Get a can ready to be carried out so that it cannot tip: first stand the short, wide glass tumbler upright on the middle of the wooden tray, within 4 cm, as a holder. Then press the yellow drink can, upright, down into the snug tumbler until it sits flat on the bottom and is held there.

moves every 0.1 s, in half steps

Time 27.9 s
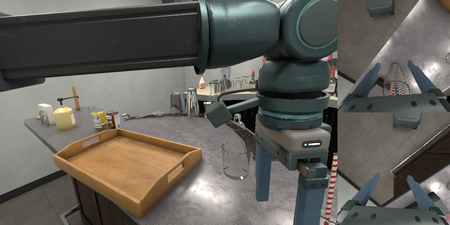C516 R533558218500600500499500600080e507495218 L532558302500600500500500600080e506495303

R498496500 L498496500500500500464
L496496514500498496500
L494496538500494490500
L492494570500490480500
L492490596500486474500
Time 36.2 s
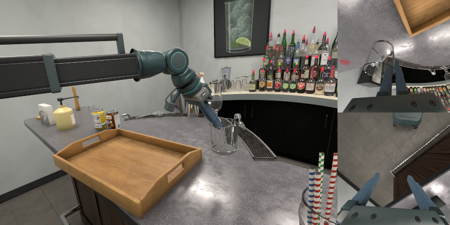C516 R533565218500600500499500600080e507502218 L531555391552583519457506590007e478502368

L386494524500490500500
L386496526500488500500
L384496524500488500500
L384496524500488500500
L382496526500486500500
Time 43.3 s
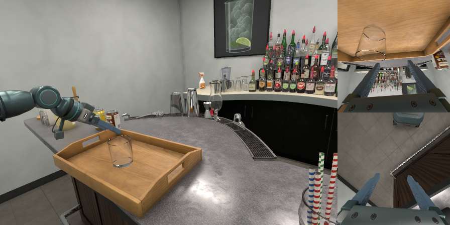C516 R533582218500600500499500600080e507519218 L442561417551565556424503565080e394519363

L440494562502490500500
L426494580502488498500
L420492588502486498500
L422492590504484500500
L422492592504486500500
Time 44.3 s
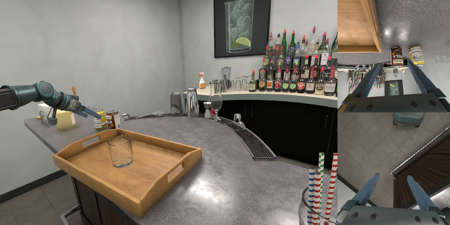C516 R533582218500600500499500600080e507519218 L407558463538561569412501548080e375519396

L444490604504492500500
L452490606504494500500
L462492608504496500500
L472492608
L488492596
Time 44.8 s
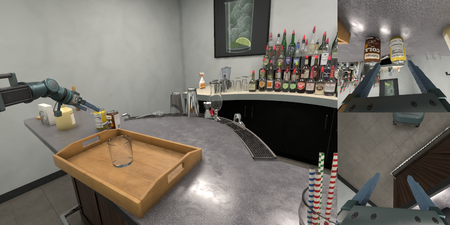C516 R533582218500600500499500600080e507519218 L396557492536559572410500544080e369519422

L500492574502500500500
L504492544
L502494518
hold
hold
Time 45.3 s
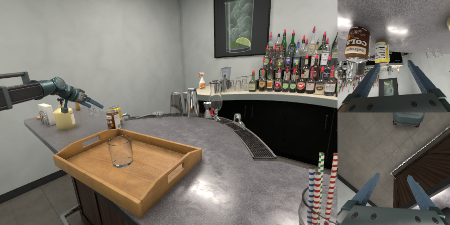C516 R533582218500600500499500600080e507519218 L397557503536559573410500544080e369519433

hold
hold
hold
L518494512500498500500
L542494526500494500500
L568496544500490500500
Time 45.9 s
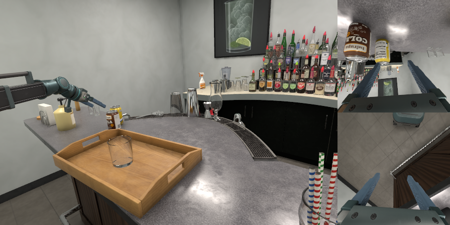C516 R533582218500600500499500600080e507519218 L403556506534558574409500542080e378519437

L582496552500486500500
L578496550500486500500
L560494538500490500500
L536494522502494498500
L514494508
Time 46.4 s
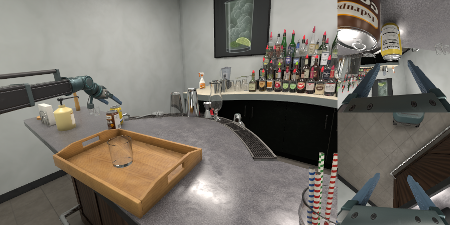C516 R533582218500600500499500600080e507519218 L419557517527558576406500534080e393519445

L502494500500498500500
hold
hold
hold
L494502498496500500500
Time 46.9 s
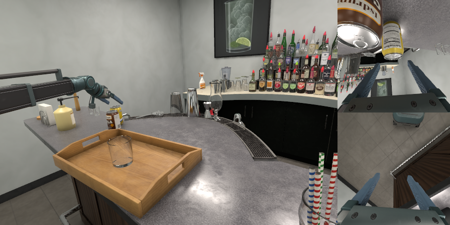C516 R533582218500600500499500600080e507519218 L419557517526559576406500533080e394519445

L494512498492500502500
L496520498486500504500
L496526496482500506500
L496528496480500506500
L496528498480500506500
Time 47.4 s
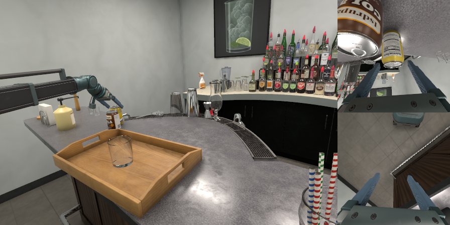C516 R533582218500600500499500600080e507519218 L419564517523571567406500533080e395519451

L498522498484500506500
L498516498488500504500
L498508496492500502500
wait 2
L498496498500500500460
L498496498500500500460
L498496498500500500460
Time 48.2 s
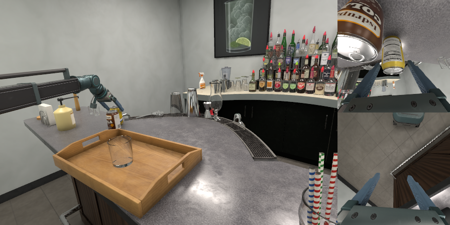C516 R533582218500600500499500600080e507519218 L419567517522576562406500533080e396519454

hold
hold
L496496496500500500460
L496496496500500500490
L496496496500500500490
L498496498500500500490
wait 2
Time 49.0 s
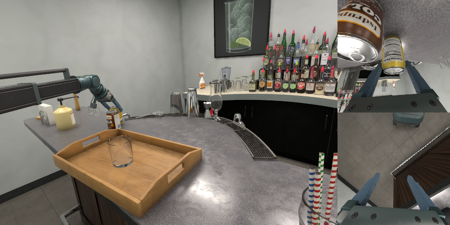C516 R533582218500600500499500600080e507519218 L419567517521576562406500533065e397519454

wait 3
L496494498
R498488498e498492500 L496486498e498492500
R498474498e500478500 L496472498e500478500
R496458498e498462500 L498456496e500462500
R496446496e498456500 L498444496e500456496
R498436496e500452500 L498432496e498452490
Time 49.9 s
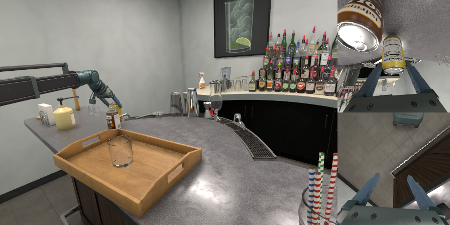C516 R533576219500600500499500600080e507513218 L419561517522576562406500533065e396513454

R498438498e500454500 L498434496e498454492
R498438498e500454502 L498438496e498454496
R498438498e500454502 L498440498e500454498
R498438498e500454500 L496442498e500454498
R498438498e500454500 L496442496e500454498
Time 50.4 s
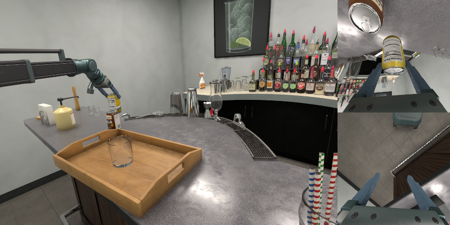C516 R533563219500600500499500600080e507500218 L419547517522574563406500533065e396500453

R496444496e500454500 L496448496e500454502
R496456496e500460500 L498458496e502460506
hold
hold
hold
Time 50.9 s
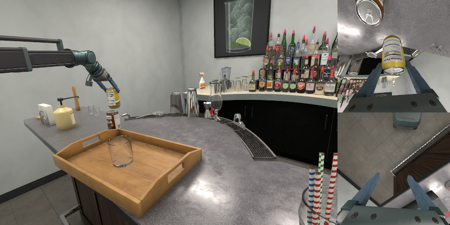C516 R533555218500600500499500600080e507492218 L419540517522576562406500533065e396492454

hold
hold
L520492490500502498500
L546492482500506498500
L574494466500510500500
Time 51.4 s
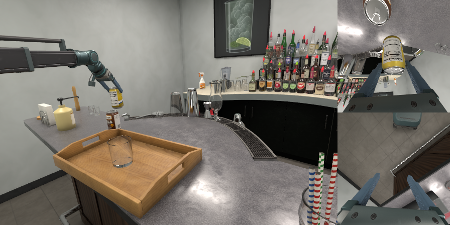C516 R533555218500600500499500600080e507493218 L425540515524575561406501535065e399493453

L586494452500512502500
L586494434500514500500
L576492422500514500500
L564492412500512500500
L554492406500512500500
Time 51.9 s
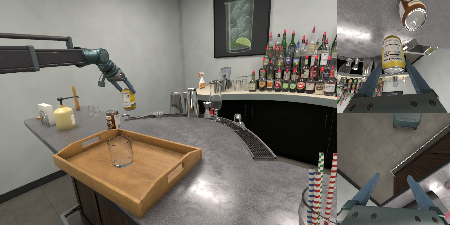C516 R533555218500600500499500600080e507492218 L446540496530575558411500546065e414492439

L546494398500512498500
L536494396500512500500
L528494392500512500500
L522494390500510500500
L516494390500510500500
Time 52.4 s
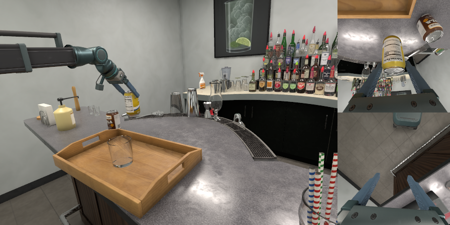C516 R533555218500600500499500600080e507492218 L454540469536575555416500554065e417492416

L512494388500510500500
L506496388500512500500
L502496388500510500500
L500496390500510500500
L498494390500510498500
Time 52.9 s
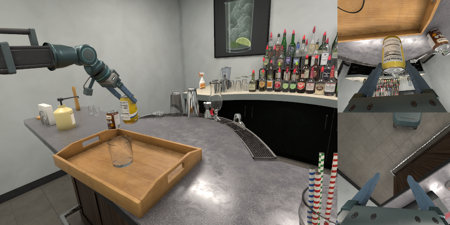C516 R533555218500600500499500600080e507492218 L456540440541575552421500562065e415492391

L496496388500512498500
L492496388500512500500
L490496390500512500500
L490496392500512500500
L490496408500510500500
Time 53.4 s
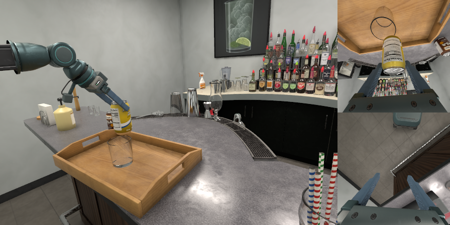C516 R533555218500600500499500600080e507492218 L454540412546575547428500570065e408492367

L490496426500508500500
L492496456
L494496478500504500500
hold
hold
hold
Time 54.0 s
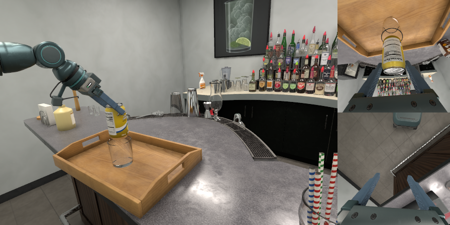C516 R533555218500600500499500600080e507492218 L453540405547575546431500572065e404492359

hold
R498498498 L498498498
R498506498e502510500 L498506498e500510500
R498522500e500524500 L498520498e500524500
R498538500e500538500 L496536498e500538500
R498552500e500546500 L496550498e502546502
